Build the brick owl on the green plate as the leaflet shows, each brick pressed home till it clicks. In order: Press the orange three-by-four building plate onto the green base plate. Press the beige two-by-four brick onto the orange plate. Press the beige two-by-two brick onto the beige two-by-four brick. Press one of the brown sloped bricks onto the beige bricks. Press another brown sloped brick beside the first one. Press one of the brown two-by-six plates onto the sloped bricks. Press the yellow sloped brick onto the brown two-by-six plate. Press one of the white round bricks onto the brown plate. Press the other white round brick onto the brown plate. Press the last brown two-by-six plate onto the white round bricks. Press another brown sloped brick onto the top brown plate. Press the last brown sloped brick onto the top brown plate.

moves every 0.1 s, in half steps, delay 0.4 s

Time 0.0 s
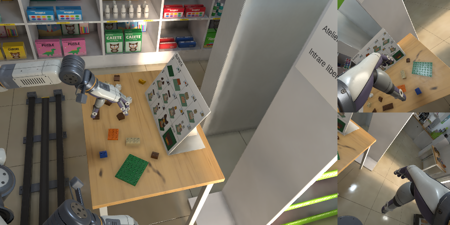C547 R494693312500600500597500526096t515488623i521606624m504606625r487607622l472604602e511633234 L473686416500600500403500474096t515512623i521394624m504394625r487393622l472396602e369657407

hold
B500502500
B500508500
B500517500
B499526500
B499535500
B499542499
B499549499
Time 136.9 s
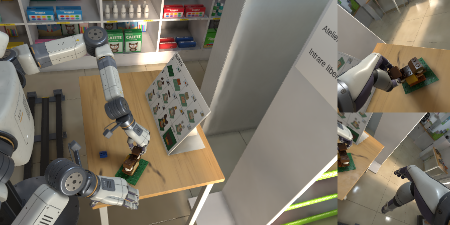C547 R487693338500600500597500525096t515488623i521606624m504606625r487607622l472604602e423674265 L500736412498600504407496537009t517471624i516441624m506455563r490457556l478458551e449664495

hold
Lt499501500i499496501m500501504r500502503l501501503
Li499496501m500500506r500503504
Lt499500500m500500506r500502506l501502506
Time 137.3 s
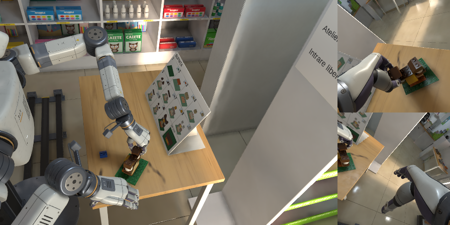C547 R487693338500600500597500525096t515488623i521606624m504606625r487607622l472604602e423674265 L500736412498600504407496537014t516475624i516437624m506455563r490457556l478458551e449664495

Li499498500m500499504l500501503
Lm500500502r500500503
Lm500500502r500500502l500500502
Lm500500502r500500502
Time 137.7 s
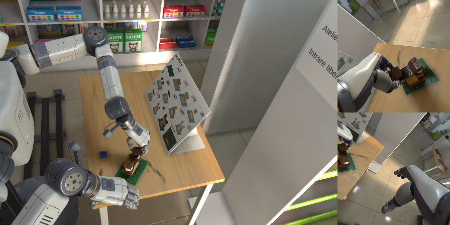C547 R487693338500600500597500525096t515488623i521606624m504606625r487607622l472604602e423674265 L500736412498600504407496537018t515476624i516431625m506455569r490460561l478460555e449664495

Lm500500502r500500502
Lm500500502r500500502l501500502
L496498502t500507500i500493500r500500502
L490498503
L488500506m500501501
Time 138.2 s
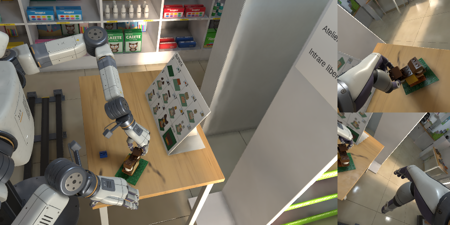C547 R487693338500600500597500525096t515488623i521606624m504606625r487607622l472604602e423674265 L500736412498600504407496537019t515476624i515430625m506456572r490460565l478461558e449664495

L491500505t500502500
Lm500501501
hold
hold
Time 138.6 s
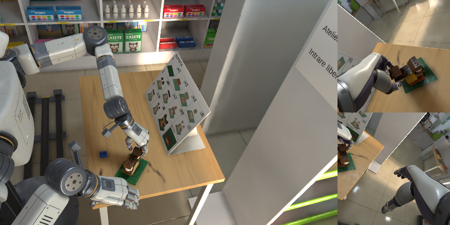C547 R487693338500600500597500525096t515488623i521606624m504606625r487607622l472604602e423674265 L498735413498600504407497537028t515483624i515424625m506456574r490460566l479461559e448664496

L503500496497494499500t500499500i500501500
L504498495495488496500t500494499i500506499m500500499r500500499
L506492495495488496500t500499500i500501500m500499500r500501500
L504486495496492497500t500492499i501507499m500500499r500500499
